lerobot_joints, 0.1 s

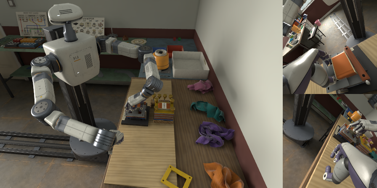R joints 77 29 -71 46 109 -101 -104, 614 -230 77, 0 0 -100, -55 84 0, 16, tips 17 25 106, 17 69 108, 6 43 74, -10 40 66, -21 39 60. L joints 88 15 -93 62 127 -90 -95, 544 19 108, -1 0 -100, 77 64 -1, 45, tips 15 -17 124, 23 -76 125, 6 -76 125, -10 -40 66, -21 -39 58. Torso joints 617. Base. Camera 1062 -536 807, -51 61 -61, 77 63 -2
{"right_j1.pos": 77.0, "right_j2.pos": 29.0, "right_j3.pos": -71.4, "right_j4.pos": 46.0, "right_j5.pos": 108.9, "right_j6.pos": -101.5, "right_j7.pos": -104.3, "right_grip.pos": 17, "right_thumb_x.pos": 17.3, "right_thumb_y.pos": 25.0, "right_thumb_z.pos": 106.4, "right_index_x.pos": 17.0, "right_index_y.pos": 68.8, "right_index_z.pos": 107.7, "right_middle_x.pos": 6.1, "right_middle_y.pos": 43.3, "right_middle_z.pos": 74.0, "right_ring_x.pos": -9.7, "right_ring_y.pos": 40.1, "right_ring_z.pos": 66.2, "right_little_x.pos": -21.4, "right_little_y.pos": 38.9, "right_little_z.pos": 59.6, "left_j1.pos": 87.7, "left_j2.pos": 14.9, "left_j3.pos": -92.5, "left_j4.pos": 61.7, "left_j5.pos": 127.1, "left_j6.pos": -89.7, "left_j7.pos": -94.9, "left_grip.pos": 47, "left_thumb_x.pos": 15.1, "left_thumb_y.pos": -16.5, "left_thumb_z.pos": 124.2, "left_index_x.pos": 23.4, "left_index_y.pos": -76.3, "left_index_z.pos": 125.3, "left_middle_x.pos": 6.4, "left_middle_y.pos": -76.2, "left_middle_z.pos": 125.2, "left_ring_x.pos": -9.8, "left_ring_y.pos": -40.0, "left_ring_z.pos": 65.7, "left_little_x.pos": -21.4, "left_little_y.pos": -39.3, "left_little_z.pos": 57.6, "t1.pos": 616.6, "forward.pos": 0.0, "left.pos": 0.0, "turn_left.pos": 0.0}

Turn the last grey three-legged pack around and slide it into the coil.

{"right_j1.pos": 77.0, "right_j2.pos": 29.0, "right_j3.pos": -71.4, "right_j4.pos": 45.9, "right_j5.pos": 108.9, "right_j6.pos": -101.5, "right_j7.pos": -104.3, "right_grip.pos": 16, "right_thumb_x.pos": 17.4, "right_thumb_y.pos": 25.1, "right_thumb_z.pos": 106.4, "right_index_x.pos": 16.7, "right_index_y.pos": 68.6, "right_index_z.pos": 107.7, "right_middle_x.pos": 6.1, "right_middle_y.pos": 43.3, "right_middle_z.pos": 74.1, "right_ring_x.pos": -9.8, "right_ring_y.pos": 40.1, "right_ring_z.pos": 66.3, "right_little_x.pos": -20.8, "right_little_y.pos": 39.0, "right_little_z.pos": 59.0, "left_j1.pos": 88.4, "left_j2.pos": 13.8, "left_j3.pos": -91.9, "left_j4.pos": 60.2, "left_j5.pos": 127.3, "left_j6.pos": -90.7, "left_j7.pos": -94.6, "left_grip.pos": 45, "left_thumb_x.pos": 15.3, "left_thumb_y.pos": -16.9, "left_thumb_z.pos": 124.3, "left_index_x.pos": 23.5, "left_index_y.pos": -75.3, "left_index_z.pos": 125.3, "left_middle_x.pos": 6.3, "left_middle_y.pos": -76.0, "left_middle_z.pos": 125.0, "left_ring_x.pos": -9.8, "left_ring_y.pos": -40.0, "left_ring_z.pos": 65.6, "left_little_x.pos": -21.5, "left_little_y.pos": -39.3, "left_little_z.pos": 59.3, "t1.pos": 616.6, "forward.pos": 0.0, "left.pos": 0.0, "turn_left.pos": 0.0}
